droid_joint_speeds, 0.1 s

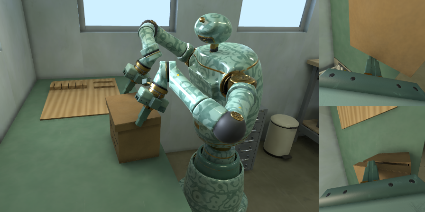R joints 136 5 -105 98 -121 99 -36, 529 14 208, 51 -13 -85, -86 -15 -49, 0. L joints 98 57 -66 128 114 -125 23, 513 255 184, 50 8 -86, -86 -5 -50, 0. Torso joints 222. Base. Camera 655 1011 617, -25 -87 -43, -97 26 4

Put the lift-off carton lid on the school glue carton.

[0.00, 0.05, 0.00, 0.08, -0.01, 0.00, 0.04, 1.00, 0.01, -0.03, -0.03, 0.04, 0.00, -0.01, 0.08, 1.00, 0.000, 0.000, 0.000, 0.00]
